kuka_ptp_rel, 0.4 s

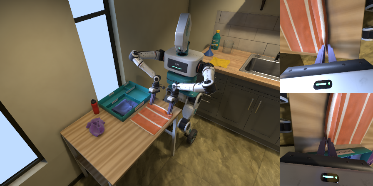R joints 108 24 -129 129 -119 62 23, 396 -107 23, 36 0 -93, 93 0 36, 11. L joints 98 28 -118 127 59 -71 17, 399 99 22, 36 0 -93, -93 0 -36, 13. Torso joints 331. Base. Camera 1356 675 1132, -56 -55 -62, -65 75 -7

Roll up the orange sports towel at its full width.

R: PTP_REL {A1 0.14, A2 0.41, A3 0.17, A4 -0.02, A5 0.35, A6 -0.24, A7 -0.22}
R: GRIP(4.2)
L: PTP_REL {A1 -0.09, A2 -0.25, A3 0.02, A4 0.31, A5 -0.50, A6 -0.64, A7 1.01}
L: GRIP(5.9)
